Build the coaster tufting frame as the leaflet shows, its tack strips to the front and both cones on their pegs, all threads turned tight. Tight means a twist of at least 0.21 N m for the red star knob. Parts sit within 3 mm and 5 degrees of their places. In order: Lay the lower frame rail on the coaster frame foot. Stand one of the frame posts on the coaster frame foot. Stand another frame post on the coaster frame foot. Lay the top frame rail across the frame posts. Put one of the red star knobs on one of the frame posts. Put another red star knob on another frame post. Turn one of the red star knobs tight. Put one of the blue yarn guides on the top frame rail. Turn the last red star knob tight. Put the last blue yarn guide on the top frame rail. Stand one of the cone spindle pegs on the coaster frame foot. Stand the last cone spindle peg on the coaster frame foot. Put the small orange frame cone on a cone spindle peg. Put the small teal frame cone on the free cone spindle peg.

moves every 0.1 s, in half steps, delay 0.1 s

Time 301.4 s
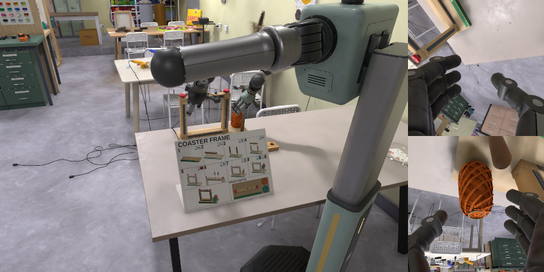C530 R556677647472589536424502435078t500452645i523547647m500547647r477547646e643580601 L483626530476582553466544417040t500530645i523472646m500472646r477473647e476551422

hold
hold
R511484506t500496500i500504500m500503500r500504501
R523468511t500493500i500507500m500507500r500507501
R537448520r500506500
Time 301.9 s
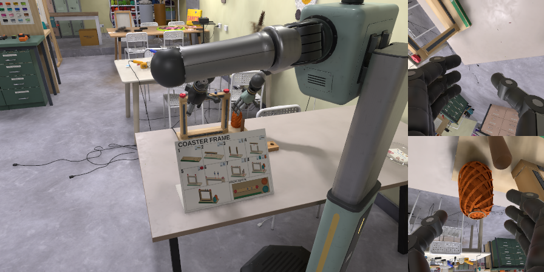C530 R556676648472589536424502435079t500451645i523548647m500548647r477548646e643579602 L483626530476582553466544417040t500530645i523472646m500472646r477473647e476551422

R545434520e542460517
R528436492500492500500
R503452452500482500500r500501500
R473476419500472500500
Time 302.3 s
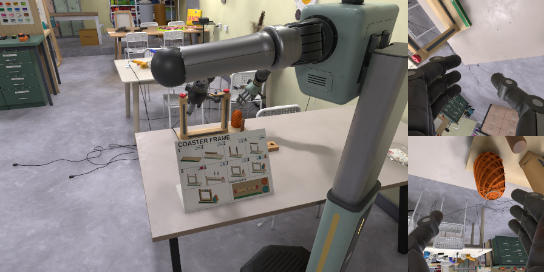C530 R563664650471589535425502434091t500445645i523553647m500554647r477553647e653572605 L484626530476582553466544417040t500530645i523472646m500472646r477473647e476551422

R453498402500464500500
R445510394500458500500
R443514395499454501500
R443516395499450501500e462510499
